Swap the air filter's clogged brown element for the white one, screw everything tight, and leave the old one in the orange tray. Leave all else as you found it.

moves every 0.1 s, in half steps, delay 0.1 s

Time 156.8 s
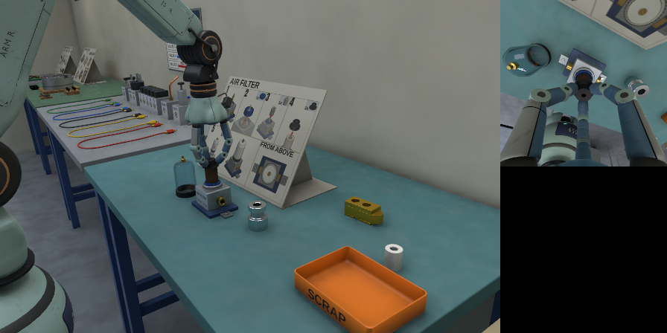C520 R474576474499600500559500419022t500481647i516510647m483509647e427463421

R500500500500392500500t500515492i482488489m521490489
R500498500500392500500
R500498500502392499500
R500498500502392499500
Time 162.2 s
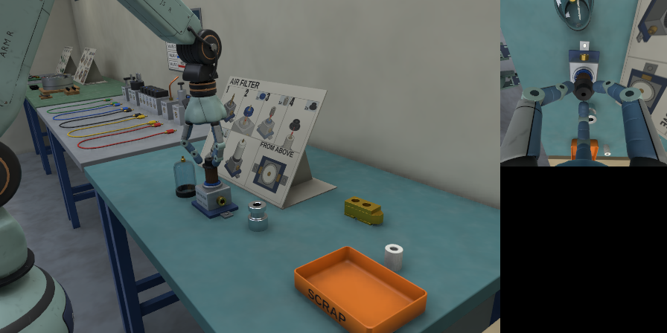C520 R474575474499600500600501500034t500475646i522512647m478513647e426462421

R500500500500608500500
R500500500500608500500
R500500500500608500500
R500500500500608500500
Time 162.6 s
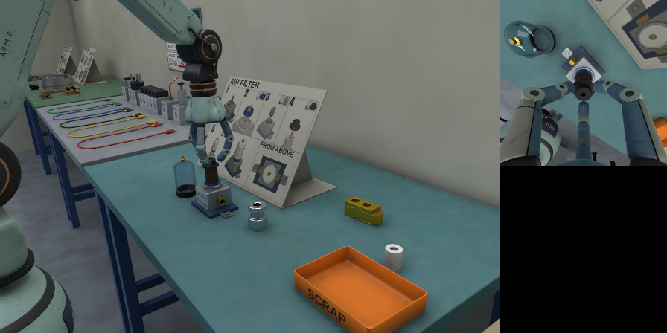C520 R474575474499600500567500426034t500475646i522512647m478513647e426462421

R500500500500608500500
R500500500500598500500
R500500500500562500500
R500500500500522500500
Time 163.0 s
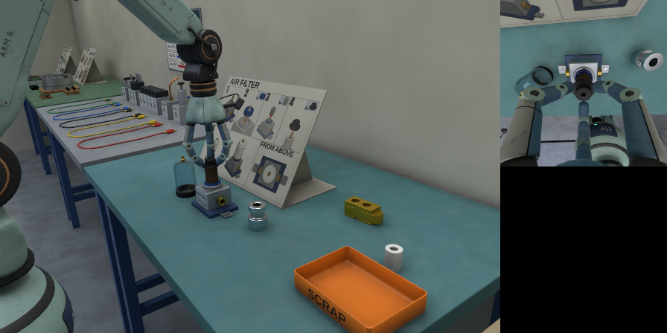C520 R474575474499600500503500400034t500475646i522512647m478513647e426462421

hold
hold
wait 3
R500502500
hold
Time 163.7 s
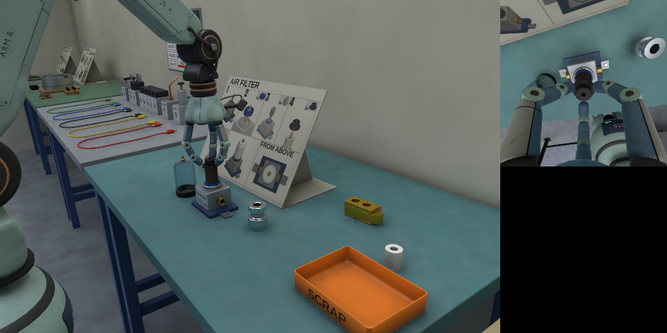C520 R474575474499600500485500401034t500475646i522512647m478513647e426462421

hold
hold
R500500500500498500500t500504501i495498500m505497500
R500500500500494500500
R500500500500484500500t500505500i495498500
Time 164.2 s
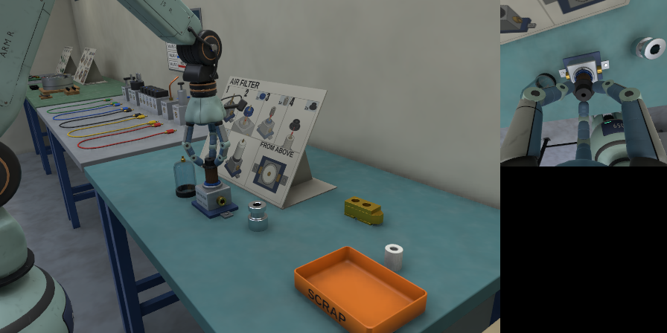C520 R474576474499600500486500401030t500477647i520511647m480512647e427462421

R500500500500468500500t500506500i495497500m505497500
R500500500500438500500t500506500i496497500m505497500
R500500500500408500500t500501499i499499499m502499499
R500500500500396500500t500506496i492494495m509495495
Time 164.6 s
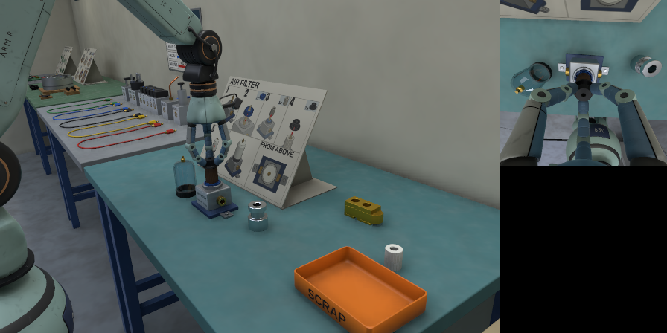C520 R474576474499600500513500401023t500481648i516511647m483510648e427462421

R500500500500392500500t500512494i485490491m516492491
R500500500500392500500t500516492i481487488m520490488
R500498500500392500500t500515493
R500498500500392500500
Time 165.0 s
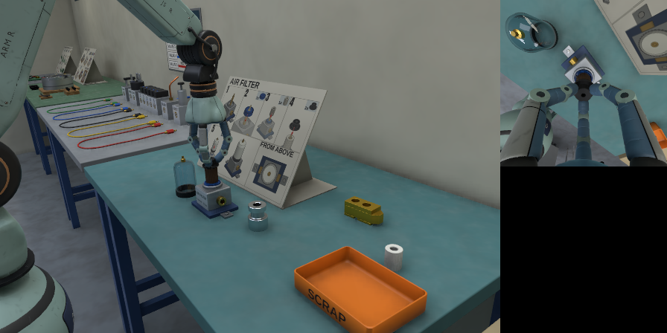C520 R474576474499600500587500450020t500482646i515510646m485509646e427463421

R500498500502394499500
R500498500502392499500i483487489
R500498500500392500500
R500498500498392501500
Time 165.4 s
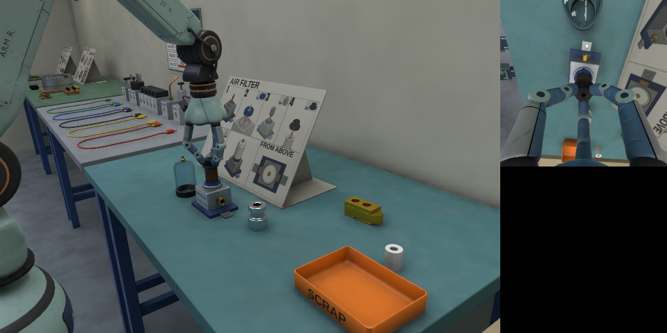C520 R474576474500600500596500530020t500482646i515510646m485509646e426462421

R500498500500392500500
R498498501500392500500
R498498501500392500500
R500498500500392500500
